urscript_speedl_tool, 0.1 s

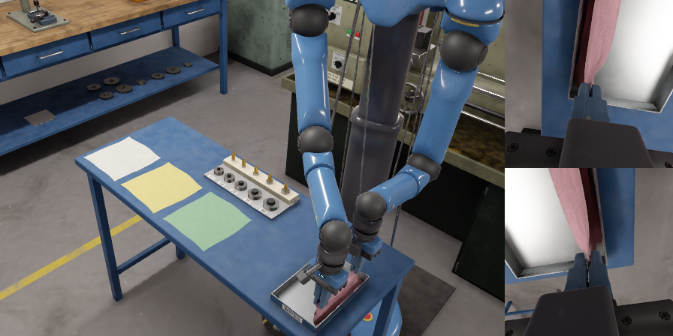R 208 1061 857, -6 100 -6, 72 0 -69, 7. L 321 1062 978, -1 100 -1, -71 0 70, 2. Base. Camera 1141, 2 59 80, 100 -3 0

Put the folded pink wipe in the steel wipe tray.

speedl(in_tool([0.000, -0.010, 0.016, 0.00, 0.00, 0.00]), a=5) # right
rq_move(244) # right
speedl(in_tool([-0.001, 0.016, 0.015, 0.00, 0.00, 0.00]), a=5) # left
rq_move(255) # left
set_base([0.000, 0.000, 0.00])
